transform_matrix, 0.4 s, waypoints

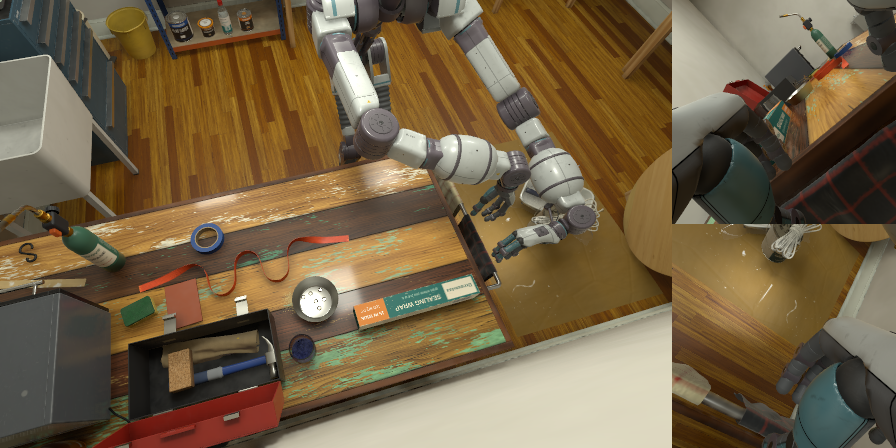R 743 198 27, 12 -53 -84, 11 85 -52, 45, tips 21 25 153, 30 91 154, 6 91 154. L 912 203 23, 18 -53 -83, 3 85 -53, 45, tips 21 -25 153, 30 -91 155, 6 -91 155. Base. Camera 1202 -483 1192, -43 12 -90, 26 96 0
right matrix: -0.987 0.107 0.118 0.743 0.028 0.847 -0.531 0.198 -0.156 -0.521 -0.839 0.027; gripper: 0.045; thumb: 0.021 0.025 0.153; index: 0.030 0.091 0.154; middle: 0.006 0.091 0.154
left matrix: -0.984 0.030 0.177 0.912 -0.069 0.847 -0.527 0.203 -0.166 -0.530 -0.831 0.023; gripper: 0.045; thumb: 0.021 -0.025 0.153; index: 0.030 -0.091 0.155; middle: 0.006 -0.091 0.155
base: 0.000 0.000 0.000

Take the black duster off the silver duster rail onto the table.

right matrix: -0.987 0.107 0.118 0.750 0.028 0.847 -0.530 0.172 -0.157 -0.520 -0.840 -0.013; thumb: 0.022 0.025 0.153; middle: 0.006 0.090 0.154
left matrix: -0.984 0.030 0.177 0.921 -0.069 0.848 -0.526 0.176 -0.166 -0.529 -0.832 -0.018; thumb: 0.021 -0.026 0.153; middle: 0.006 -0.090 0.154
